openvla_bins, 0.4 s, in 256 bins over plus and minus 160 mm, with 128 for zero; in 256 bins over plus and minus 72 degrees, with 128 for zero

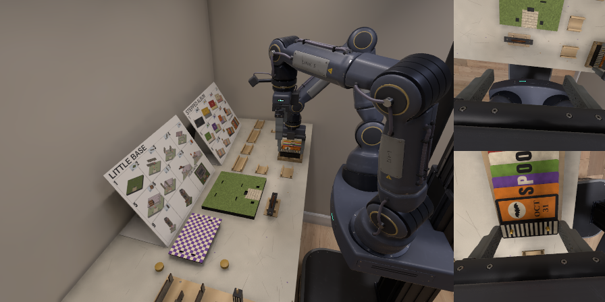R 291 -6 1128, 7 84 53, 94 12 -31, 89. L 170 -77 769, 7 84 53, 30 -53 80, 110. Camera 667, -7 -84 -53

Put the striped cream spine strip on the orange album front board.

128 129 129 128 128 128 194 126 131 127 128 128 128 255
